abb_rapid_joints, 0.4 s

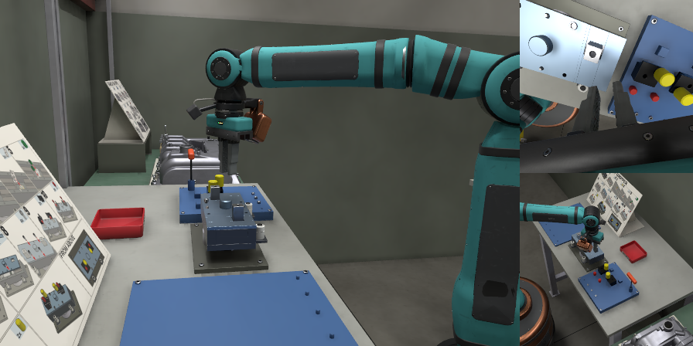R joints 17 -5 97 0 87 115, 587 -167 1029, 0 -1 -100, 74 -67 1, 18. Camera 450 753 1241, 7 -97 -23, -100 -8 3
MoveAbsJ [17.4,-4.5,97.3,-0.4,86.9,114.9], vmax, fine, tool0;
g_MoveTo 18.4;

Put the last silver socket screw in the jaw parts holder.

MoveAbsJ [9.9,-3.0,96.2,0.1,86.7,164.7], vmax, fine, tool0;
g_MoveTo 18.0;
